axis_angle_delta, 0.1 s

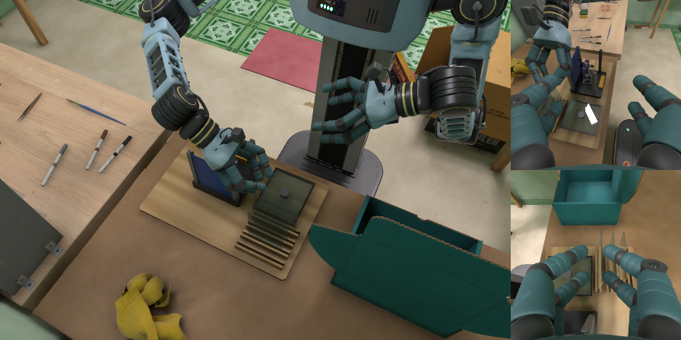R 518 -22 181, -1 77 -64, 100 0 -1, 16, tips 18 -16 131, 19 16 131, -19 16 131, -19 -16 131. L 378 58 285, 19 -86 -47, -98 -21 0, 83, tips 19 50 131, 19 -50 131, -19 -50 131, -19 50 131. Base. Camera 884 183 870, -47 -27 -84, -46 89 -3

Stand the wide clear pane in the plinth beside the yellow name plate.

right position: 0.4 4.5 -0.8; rotation: -0.80 -0.29 -0.53 0.6; gripper: 1.6; thumb: 0.0 0.0 0.0; index: 0.0 0.0 0.0; middle: 0.0 0.0 0.0; ring: 0.0 0.0 0.0
left position: 0.0 0.0 0.0; gripper: 8.4; thumb: 0.0 0.0 0.0; index: 0.0 -0.1 0.0; middle: 0.0 -0.1 0.0; ring: 0.0 0.1 0.0
base: 0.0 0.0 0.0
